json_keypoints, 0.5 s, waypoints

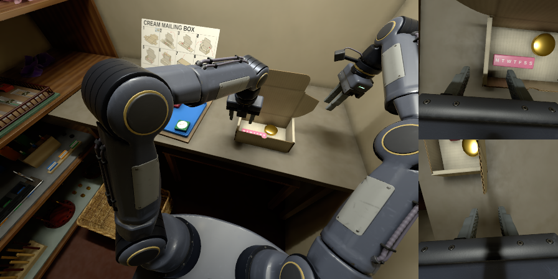R 604 -269 168, -1 19 -98, 100 -1 -1, 34. L 506 25 106, 25 0 -97, -1 -100 0, 63. Base. Head 16 52. Camera 45 20 546, 59 17 -79, 28 -96 0
{"right": {"points": [605.2, -291.3, 286.0, 577.4, -268.5, 168.4, 631.3, -269.2, 167.9]}, "left": {"points": [475.9, 24.9, 222.5, 505.7, -16.3, 106.2, 506.7, 66.4, 106.5]}, "base": [0.0, 0.0, 0.000], "head": [0.279, 0.907]}

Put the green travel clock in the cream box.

{"right": {"points": [605.1, -290.8, 286.3, 577.3, -268.2, 168.7, 631.2, -268.9, 168.2]}, "left": {"points": [428.4, 191.9, 221.7, 457.2, 151.5, 104.8, 457.4, 234.3, 105.6]}}
